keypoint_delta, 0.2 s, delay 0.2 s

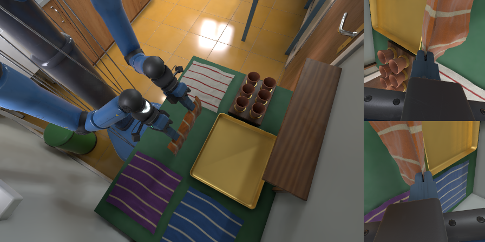R -77 635 197, 54 79 -29, 70 -61 -38, 2. L -12 634 322, 54 79 -29, -69 61 38, 2. Base. Camera 796, -7 92 38, 100 8 0

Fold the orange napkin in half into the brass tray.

R527504487510493493514484491 L528504486509493493513484491 B500500500
